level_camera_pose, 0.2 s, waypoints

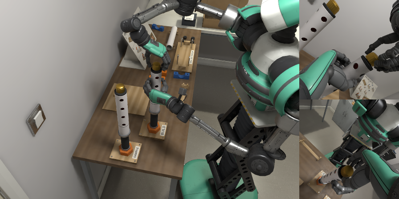R 39 661 883, -1 100 1, 100 1 1, 41, tips 15 18 124, 21 75 125, 4 74 126, -12 76 122, -28 77 109. L 35 745 879, -10 -2 100, 100 0 10, 42, tips 15 -14 124, 20 -71 125, 4 -72 125, -12 -72 121, -28 -69 109. Base. Camera 1114, 1 70 71, 100 -1 0
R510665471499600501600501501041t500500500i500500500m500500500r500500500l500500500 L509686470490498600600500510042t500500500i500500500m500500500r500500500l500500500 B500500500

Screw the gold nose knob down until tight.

R510665471499600501600501501032t500505500i500495500m500494500r500494500l500495500 L509686470490498600600499510027t502467492i500517495m500509497r500504499l500502500
